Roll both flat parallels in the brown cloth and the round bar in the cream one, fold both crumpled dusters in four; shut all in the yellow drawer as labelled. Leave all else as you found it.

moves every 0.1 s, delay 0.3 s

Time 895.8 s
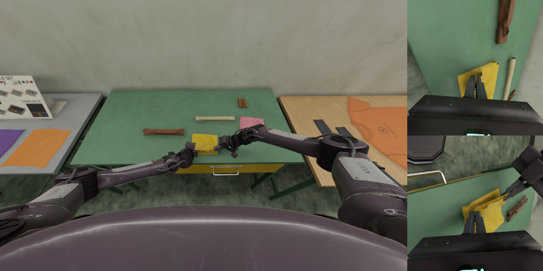C556 R518683351435575508425434509002e596584294 L485683353510574566511433573003e409602276 E500556

R501499496 L499500497
R501500495 L499501495
R501500495 L499501494
R501499496500500500510 L499501496500500500510
R501499497500500500506 L500500497500500500506
hold
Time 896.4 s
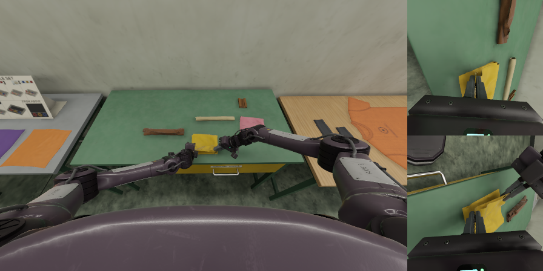C556 R519684350435575508425434509002e597584293 L485684352510574567511433573003e409602275 E500556

L500499499
hold
hold
L500499499500500500497
hold
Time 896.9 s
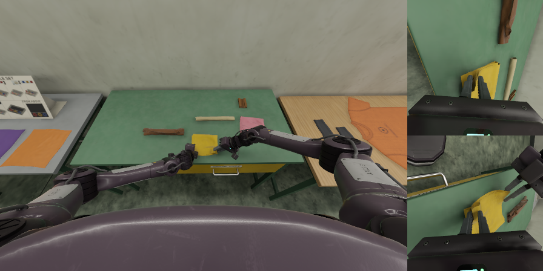C556 R519684350435575508425434509012e597584293 L485684351510574566511433573012e409602275 E500556

R499499499500500500507 L500499499500500500511
hold
hold
hold
R500499499
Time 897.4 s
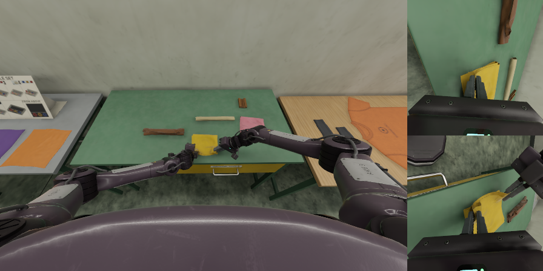C556 R519684350435575508425434509007e597584293 L485684352510574566511433573010e409602275 E500556

hold
R500499499500500500506 L500500499500500500506
hold
R500499499 L500499498
R502498499 L499498495
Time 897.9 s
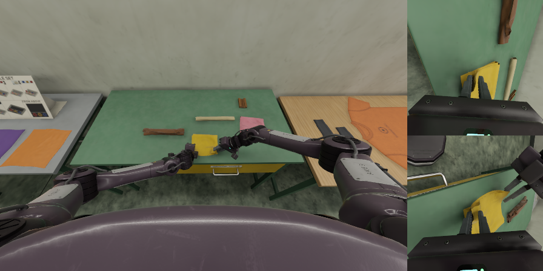C556 R519683350435575508425434509020e597584293 L485684352510574566511433573020e409602275 E500556

R505497498 L498497491
R509495497 L498496486
R511494497 L498494484
R513493498 L497492485
R512491497 L497491488
